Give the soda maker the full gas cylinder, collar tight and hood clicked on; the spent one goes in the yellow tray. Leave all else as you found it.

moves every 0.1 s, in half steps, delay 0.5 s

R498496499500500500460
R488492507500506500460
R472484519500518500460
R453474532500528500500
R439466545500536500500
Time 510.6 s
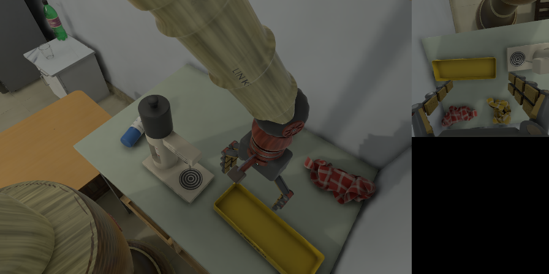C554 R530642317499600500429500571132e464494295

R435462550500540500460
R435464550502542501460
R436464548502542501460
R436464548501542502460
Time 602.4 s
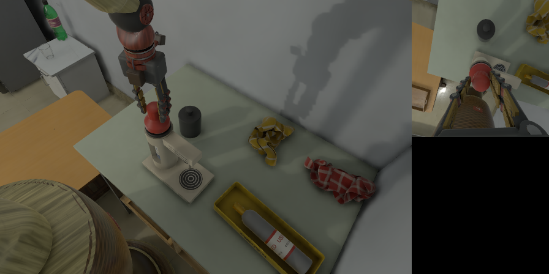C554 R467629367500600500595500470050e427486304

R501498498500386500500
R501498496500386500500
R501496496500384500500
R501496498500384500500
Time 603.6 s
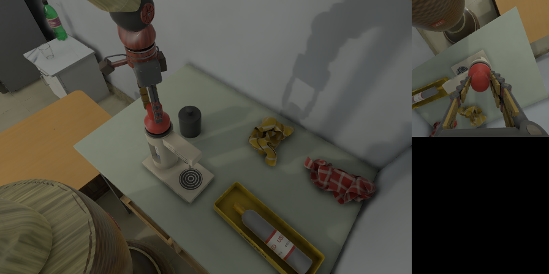C554 R468629368500600500449500586050e428486304

R501496496500384500500
R499496498501386498500
R499496498501394498500
R499496496500432500500
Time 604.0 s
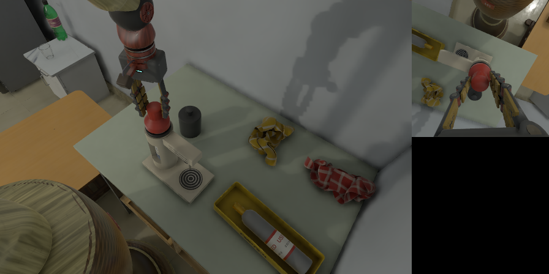C554 R467629368500600499401500516050e428486304

hold
R501498498
hold
hold
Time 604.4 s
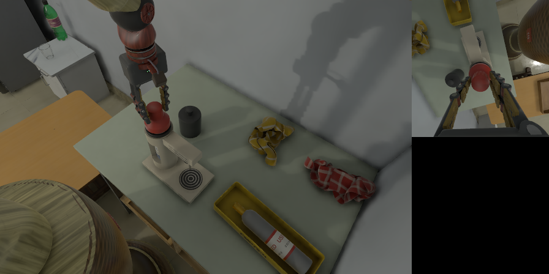C554 R468629368500600500425500434050e427486304

hold
R501496496500500500460
R501496496500500500460
R501498498500500500460
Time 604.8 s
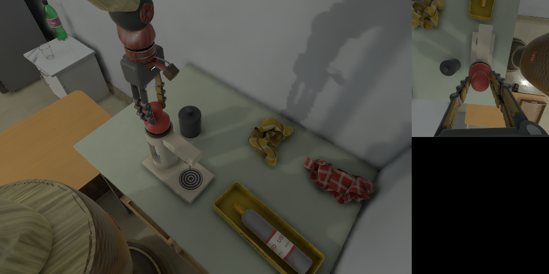C554 R468629367500600500448500415050e428486304

R499498498500502500500
R499496498500514500460
R499496498502532501490
R499496496502566501490
R499496496502598501490
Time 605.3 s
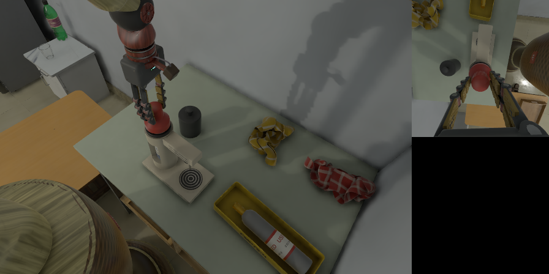C554 R468629367500600500448500415047e428486304

R499496496502612501500
R499496496502614501500
R499496496502614501500
R499496498502616501500
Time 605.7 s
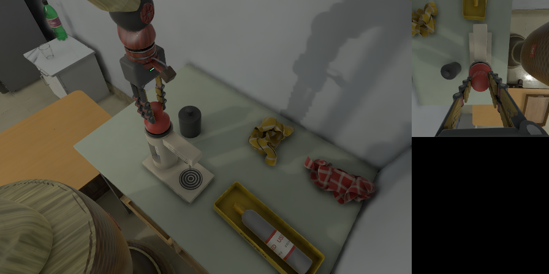C554 R468629368500600500433500426040e428486304

R499496498500616500500
R499496498502614501500
R499496498502614501500
R499496498502614501500
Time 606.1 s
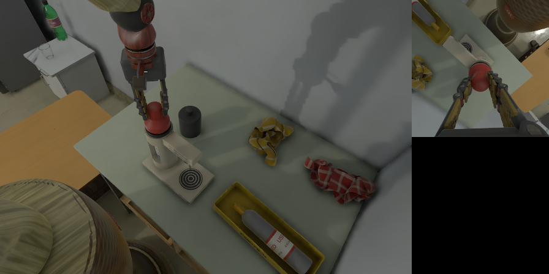C554 R468629368500600500400500501040e428486304

R499496498502616501500
R499496498502616501500
R499496498502614501500
R499496498502614501500
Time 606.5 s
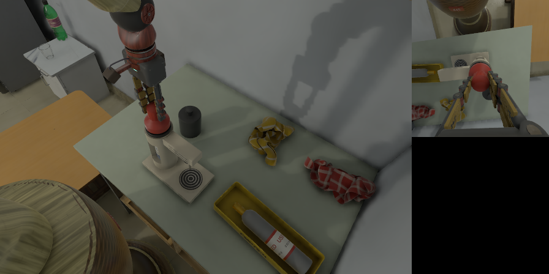C554 R468630367500600500437500577040e428486305

R499496498502616501500
R499496498502616501500
R499496498502614501500
R499496498502614501500
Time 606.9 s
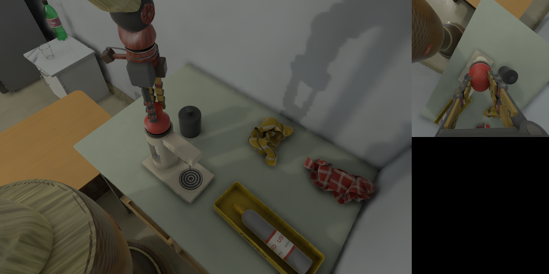C554 R468630367500600499519501598040e428486305

R499496498502614499500
R499496498502608499500
R499496498502568499500
hold
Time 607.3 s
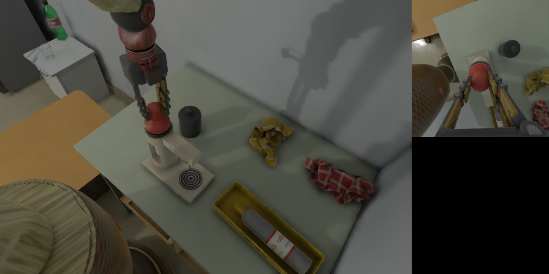C554 R468630367500600499588501548040e428486305

hold
hold
R501496498501500498510
hold
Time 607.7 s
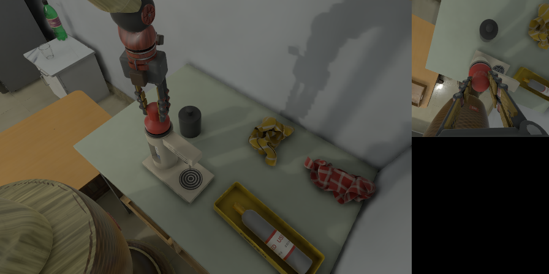C554 R468630367499600499595500470040e428486305

hold
R501496498501498498500
R501496498502490499500
R499496498500474500500
R499498496500438500500
R501498498500402500500
R501498496500386500500
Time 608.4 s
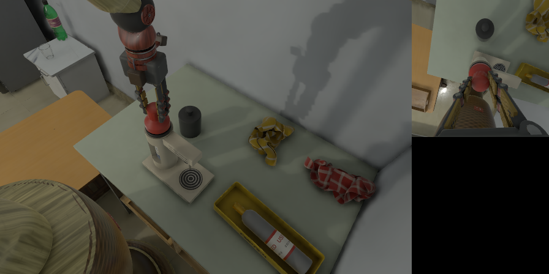C554 R468630367499600499594500466040e428486305

R501496496501384498500
R499496496501384498500
R499496498500384500500
R501496498500384500500
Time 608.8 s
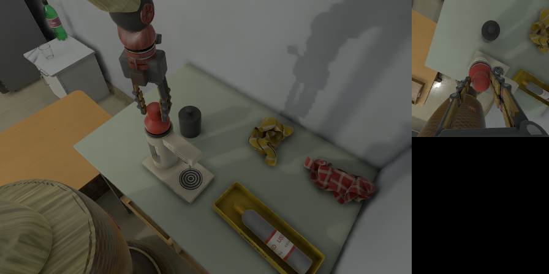C554 R467630368500600500600500490050e428486305

R502498499500384500500
R501498496498384499500
R499496496498384499500
R499496496500384500500
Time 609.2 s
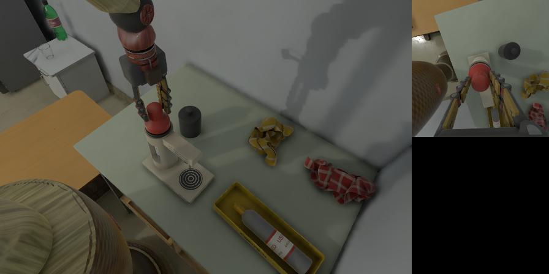C554 R467630367500600500571500570050e428486305

R499498496500384500500
R501498496500384500500
R501498498500384500500
R501496498501384498500
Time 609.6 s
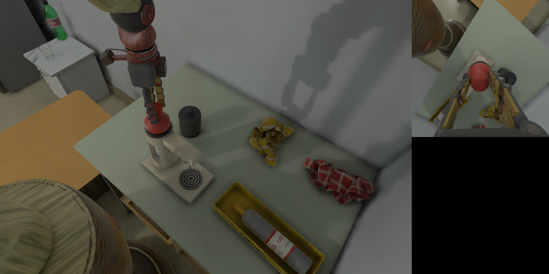C554 R468630368500600500490500600050e428486305

R499496498501384498500
R499496498500384500500
R501498498500384500500
R501498496500384500500
